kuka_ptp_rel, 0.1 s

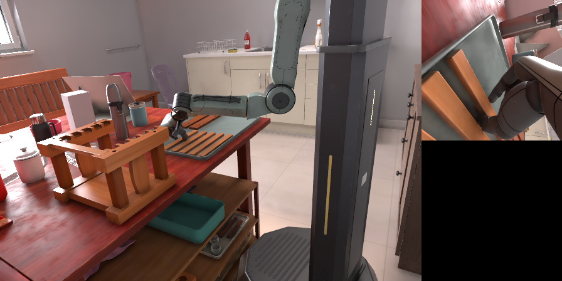R joints -36 0 96 -46 -72 19, 539 136 24, 15 -56 -81, 98 20 5, 15, tips 18 32 148, 20 80 150, 8 52 90, -13 48 79. Torso joints 651. Base. Camera -407 902 469, 65 -66 -36, -73 -68 -9

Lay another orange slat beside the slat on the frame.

GRIP(9.8)
SET_thumb({thumb_x 0.6, thumb_y 1.6, thumb_z 0.8})
SET_index({index_x 0.1, index_y -1.7, index_z 0.1})
